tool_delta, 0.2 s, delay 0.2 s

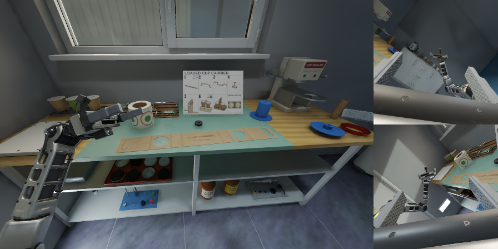R 379 108 225, -91 -3 41, 34 51 79, 110. L -158 150 312, 94 -32 11, -6 -47 -88, 110. Base. Head 4 32. Camera 1207, 0 53 85, 100 0 0

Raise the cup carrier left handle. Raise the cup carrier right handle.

R557561565502541537500 L533460499495563467500 B500500500
